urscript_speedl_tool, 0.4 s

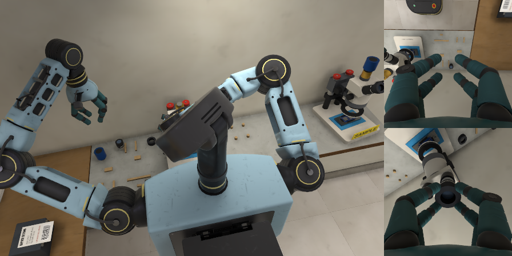R -116 710 674, -12 70 71, -92 -35 18, 21, tips 18 -19 130, 19 18 130, -19 19 130, -19 -19 130. L -351 581 614, 0 100 0, -98 0 -19, 20, tips 18 18 131, 19 -18 131, -19 -18 131, -19 18 131. Base. Camera 1875, -6 73 68, 100 8 0

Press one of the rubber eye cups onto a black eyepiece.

speedl(in_tool([-0.001, 0.000, 0.022, 0.00, 0.00, 0.00]), a=5) # right
rq_move(243) # right
set_thumb([0.000, 0.000, 0.000]) # right
set_index([0.000, 0.000, 0.000]) # right
set_middle([0.000, 0.000, 0.000]) # right
set_ring([0.000, 0.000, 0.000]) # right
speedl(in_tool([0.000, 0.000, 0.000, 0.00, 0.00, 0.00]), a=5) # left
rq_move(208) # left
set_thumb([0.000, 0.000, 0.000]) # left
set_index([0.000, 0.000, 0.000]) # left
set_middle([0.000, 0.000, 0.000]) # left
set_ring([0.000, 0.000, 0.000]) # left
set_base([0.000, 0.000, 0.000])
